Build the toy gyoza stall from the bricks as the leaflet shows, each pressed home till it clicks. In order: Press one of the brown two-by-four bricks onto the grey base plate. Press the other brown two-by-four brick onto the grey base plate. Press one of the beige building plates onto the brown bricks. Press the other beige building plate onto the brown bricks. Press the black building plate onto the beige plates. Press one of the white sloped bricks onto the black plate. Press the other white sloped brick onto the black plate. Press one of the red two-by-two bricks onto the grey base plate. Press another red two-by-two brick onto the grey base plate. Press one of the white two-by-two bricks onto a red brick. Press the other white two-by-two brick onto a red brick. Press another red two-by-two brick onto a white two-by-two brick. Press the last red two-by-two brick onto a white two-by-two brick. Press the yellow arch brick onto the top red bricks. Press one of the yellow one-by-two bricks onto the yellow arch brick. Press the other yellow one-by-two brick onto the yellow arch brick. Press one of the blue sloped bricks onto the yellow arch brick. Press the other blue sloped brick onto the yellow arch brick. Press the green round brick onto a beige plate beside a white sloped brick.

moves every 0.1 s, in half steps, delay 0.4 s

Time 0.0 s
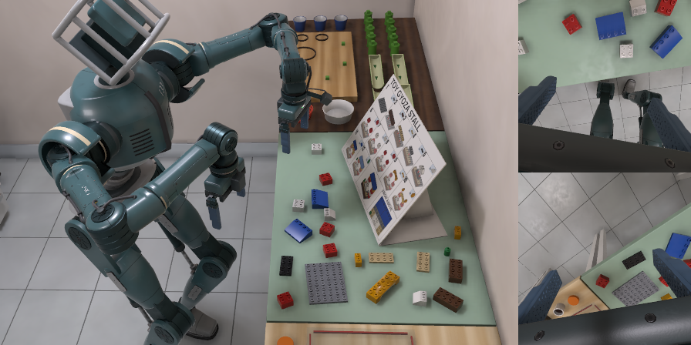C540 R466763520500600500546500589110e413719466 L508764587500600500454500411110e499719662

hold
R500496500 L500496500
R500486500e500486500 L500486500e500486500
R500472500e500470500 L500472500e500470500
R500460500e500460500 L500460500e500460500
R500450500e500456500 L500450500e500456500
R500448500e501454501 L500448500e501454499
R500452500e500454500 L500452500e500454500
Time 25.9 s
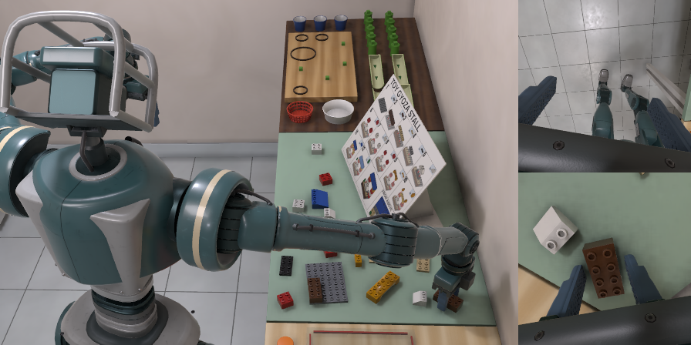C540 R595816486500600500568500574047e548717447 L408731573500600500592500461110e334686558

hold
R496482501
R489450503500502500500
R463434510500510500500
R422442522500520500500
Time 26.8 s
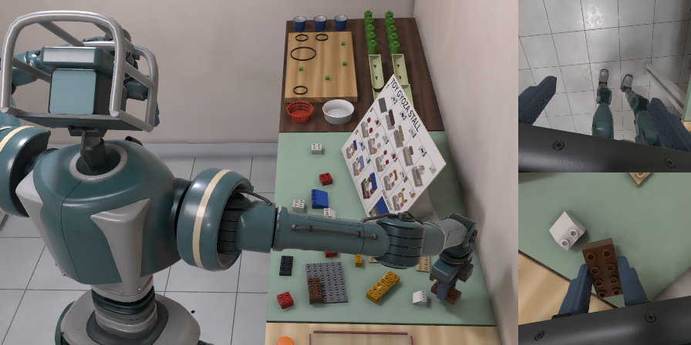C540 R591807488500600500570500571031e549710441 L408731573500600500592500461110e334686558

R374496539501542501500
R374496539501542501500
R375498536500542500500
R375498536500540500500e500516552
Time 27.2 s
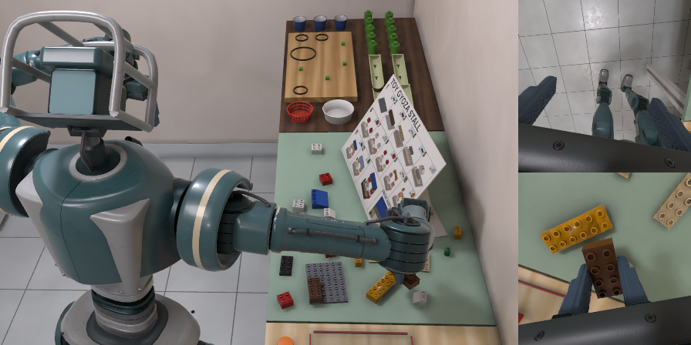C540 R566801495501600500585500553031e549705434 L408731573500600500592500461110e334686558

R383502537500534500500
R396508533500526500500
R419518525501518501500
R449528516501512501500
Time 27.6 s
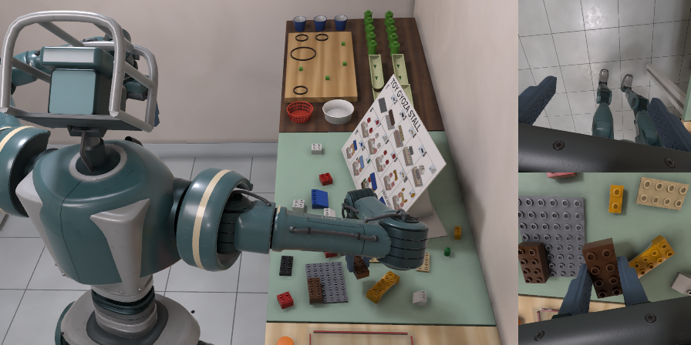C540 R538800504501600500597499524031e550708439 L408731573500600500592500461110e334686558

R476528506
R491514503500502500500
hold
hold
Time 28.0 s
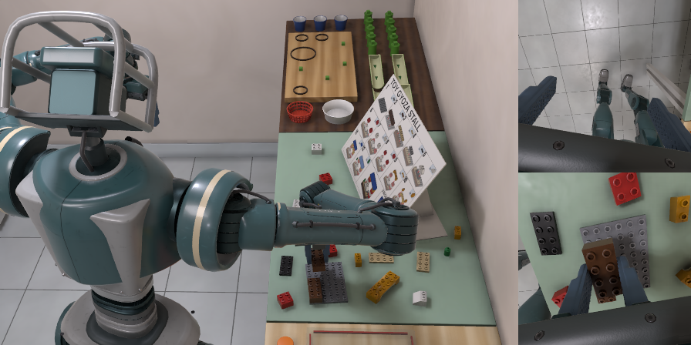C540 R515802511500600500600500504031e549713452 L408731573500600500592500461110e334686558

hold
hold
R503500500
hold
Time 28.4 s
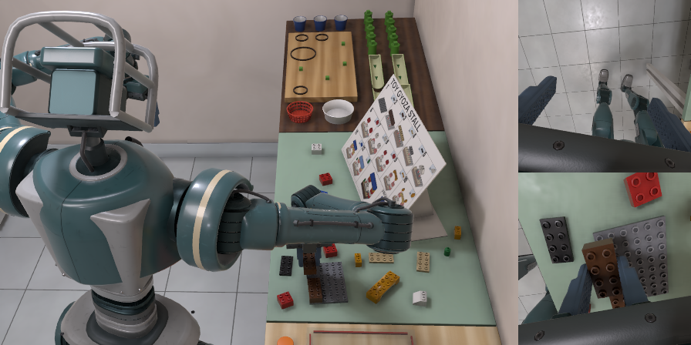C540 R512805512500600500600500501031e548716455 L408731573500600500592500461110e334686558

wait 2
R506502503500500503500
R511506506500498503500
R508510503
R501516501
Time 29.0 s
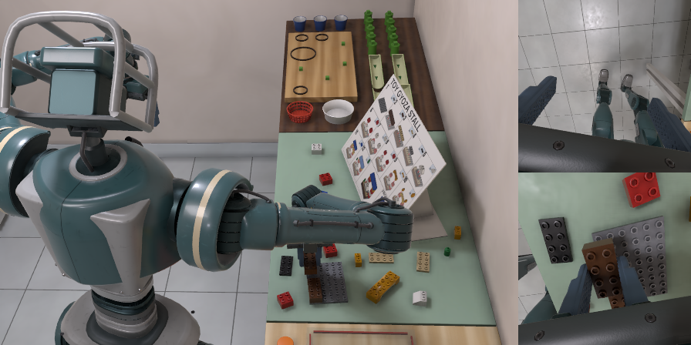C540 R512805512500600500600500501031e548716455 L408731573500600500592500461110e334686558

R500522500
R499526499
R500522497
R501514499
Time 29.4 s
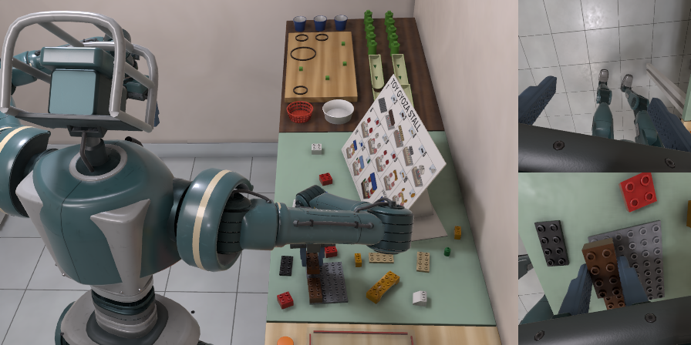C540 R514807512499600500600501502031e548716455 L408731573500600500592500461110e334686558

R500508500
R499508499
hold
hold
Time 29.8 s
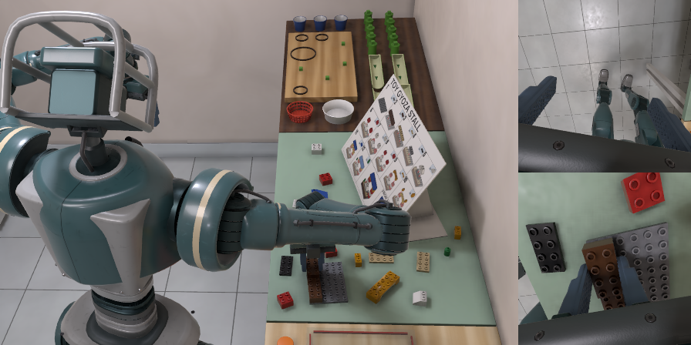C540 R513812512499600500600501502031e547718456 L408731573500600500592500461110e334686558

R501500499
R501498499
hold
hold
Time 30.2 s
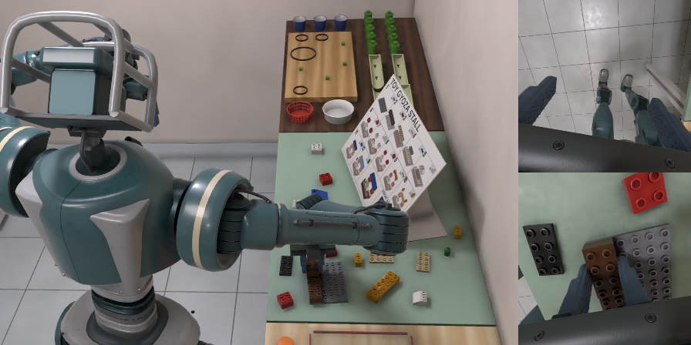C540 R513813512499600500600501502031e546719456 L407731573500600500592500461110e334686558

R499502499
R499504499
R500504500
hold
hold
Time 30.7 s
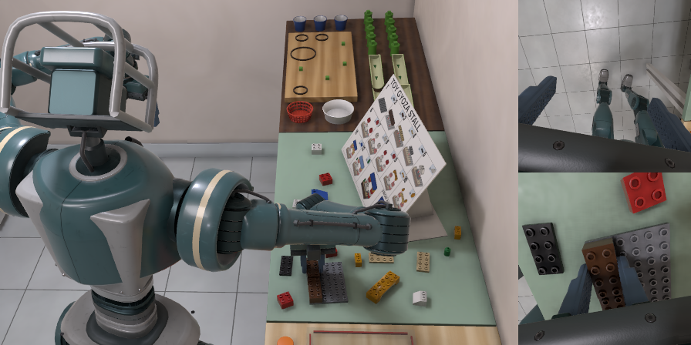C540 R514813512499600500600501502031e547719456 L408731573500600500592500461110e334686558

R500508500
R500514500
R500522500
R500530500
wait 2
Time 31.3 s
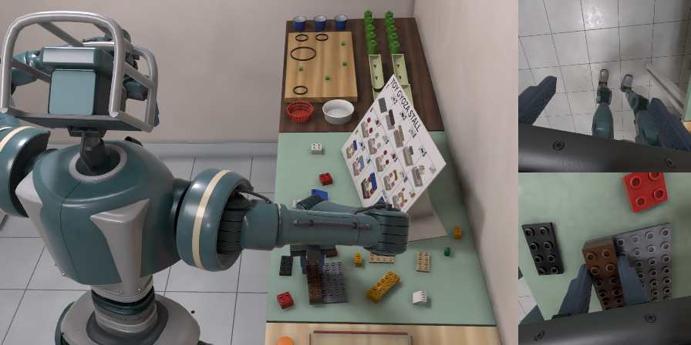C540 R513813512499600500600501502031e546719456 L407731573500600500592500461110e334686558

R500516500
R500506500e500498503
R500502500e501494501
R500500500e501494501
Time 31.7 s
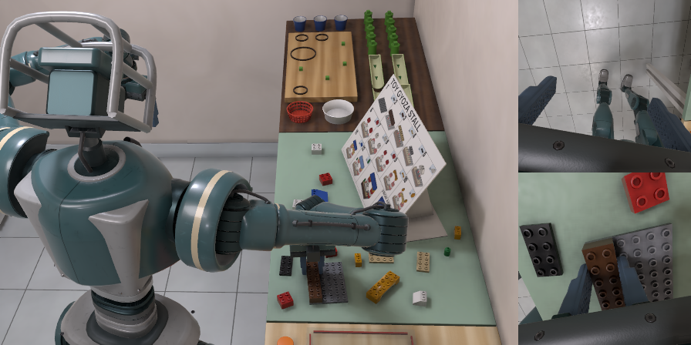C540 R513814512499600500600501502031e546720456 L407731573500600500592500461110e334686558

R500498500
hold
hold
R500500500500500500511
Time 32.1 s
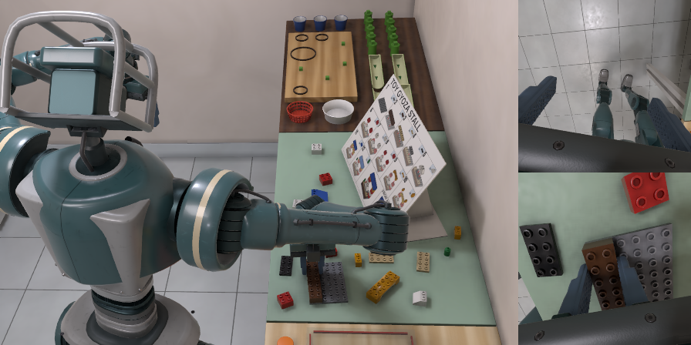C540 R513814512499600500600501502031e546719457 L408731573500600500592500461110e334686558

hold
hold
hold
R500494500
